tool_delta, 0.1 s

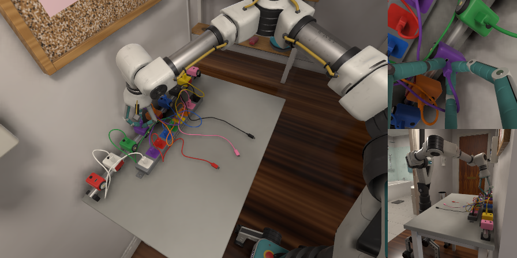R -223 587 496, -23 96 15, -88 -27 39, 5, tips 0 -17 199, 3 1 201, -6 0 201. Base. Camera 681, -3 79 62, 100 4 0

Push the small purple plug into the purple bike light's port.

R501500500500499500499t500502500i492496497m509498497 B500500500
